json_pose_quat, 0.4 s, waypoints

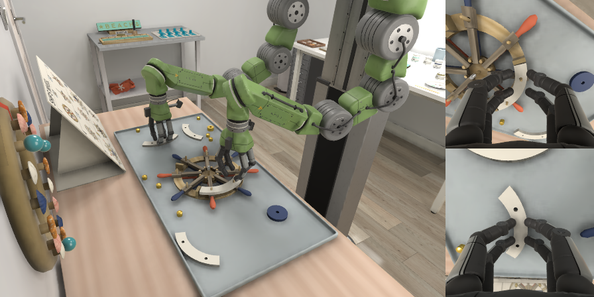R 560 -259 27, 0 0 -100, -7 100 0, 13, tips 18 -13 146, 18 15 146, -18 15 146, -18 -16 146. L 461 93 69, 0 0 -100, -43 90 0, 21, tips 19 19 147, 18 -19 147, -18 -18 147, -18 18 146. Base. Camera 881 723 630, -43 -72 -54, -87 50 3
{"right": {"position": [0.560, -0.259, 0.027], "rotation": [0.000, 0.033, -0.999, 0.002], "gripper": 0.013, "thumb": [0.018, -0.013, 0.146], "index": [0.018, 0.015, 0.146], "middle": [-0.018, 0.015, 0.146], "ring": [-0.018, -0.016, 0.146]}, "left": {"position": [0.461, 0.093, 0.069], "rotation": [0.001, -0.220, 0.976, -0.001], "gripper": 0.021, "thumb": [0.019, 0.019, 0.147], "index": [0.018, -0.019, 0.147], "middle": [-0.018, -0.018, 0.147], "ring": [-0.018, 0.018, 0.146]}, "base": [0.000, 0.000, 0.000]}

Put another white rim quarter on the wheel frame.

{"right": {"position": [0.560, -0.259, 0.024], "rotation": [0.001, 0.034, -0.999, 0.001], "gripper": 0.000, "thumb": [0.018, -0.005, 0.142], "index": [0.018, -0.001, 0.140], "middle": [-0.018, 0.002, 0.140], "ring": [-0.018, 0.000, 0.140]}, "left": {"position": [0.461, 0.093, 0.072], "rotation": [0.000, -0.220, 0.976, 0.000], "gripper": 0.022, "middle": [-0.018, -0.019, 0.147]}}
